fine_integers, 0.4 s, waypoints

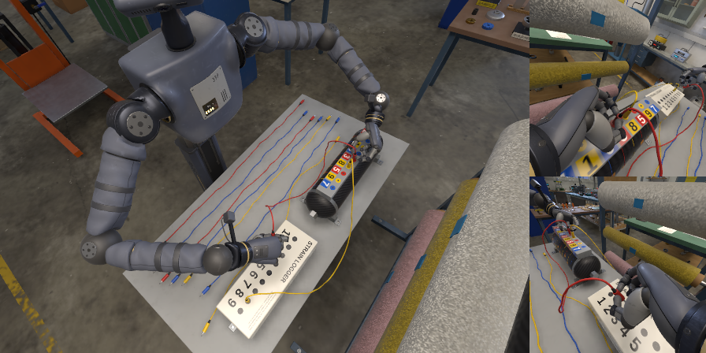R 467 -169 188, -22 52 -83, 85 52 10, 1, tips 17 35 106, 18 57 108, 7 45 63, -10 43 57, -22 42 51. L 515 235 181, -31 -76 -57, -93 38 0, 1, tips 18 -35 107, 19 -57 108, 7 -45 62, -11 -43 56, -22 -42 51. Base. Camera 661 -359 978, -38 37 -85, 78 63 -8
46744,-16895,18800,-12479,-23119,-5021,129,1712,3473,10590,1846,5677,10790,667,4526,6303,-1011,4294,5651,-2192,4156,5138,51469,23547,18131,12535,-18729,6656,109,1790,-3473,10712,1895,-5668,10832,652,-4496,6223,-1062,-4349,5569,-2233,-4225,5083,0,0,0

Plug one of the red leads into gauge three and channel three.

49011,-16121,15288,-13014,-20020,-5936,0,1761,4050,10310,1953,5077,10476,668,4485,6317,-1011,4295,5553,-2176,4155,5092,51488,23640,17951,12561,-18727,6612,34,1981,-5652,9220,2299,-3681,9340,650,-4503,6310,-989,-4282,5624,-2164,-4130,5083,-5,-1,5
